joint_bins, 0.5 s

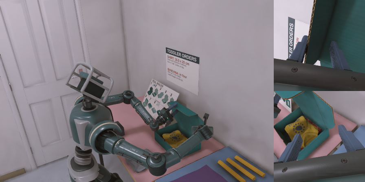R joints 78 65 -66 75 -51 61 -56, 592 -330 260, 49 72 -49, 83 -56 0, 77. L joints 90 -2 -118 79 -19 -94 28, 618 -50 277, 91 3 41, 41 2 -91, 45. Torso joints 358. Base. Camera -196 -1232 1055, 37 84 -41, 90 -43 -8

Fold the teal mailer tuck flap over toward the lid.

128 128 128 128 128 128 128 179 137 139 151 157 163 134 104 149 128 128 128 128
